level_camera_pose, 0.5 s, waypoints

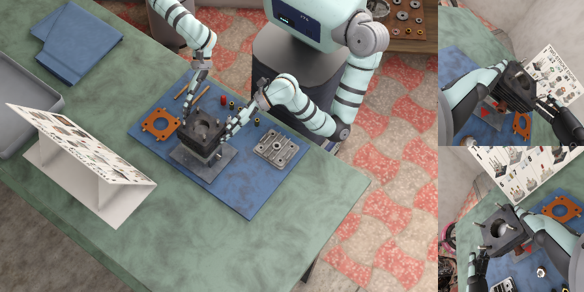R -59 1509 967, 54 33 -77, -74 62 -25, 23, tips 47 87 62, 22 118 84, 4 127 88. L -23 1524 955, -96 14 24, 16 -42 89, 22, tips 47 -87 62, 22 -118 84, 4 -126 89. Base. Camera 1719, -2 87 48, 100 2 0
R485877492554533423426562475023t500500500i500500500m500500500 L494881489404514524516458589022t500500500i500500500m500500500 B500500500

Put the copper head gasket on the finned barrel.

R473869508555528421429565473024t501500500i500503497m500501498 L513873481406517529520459589023i500497497m500497497
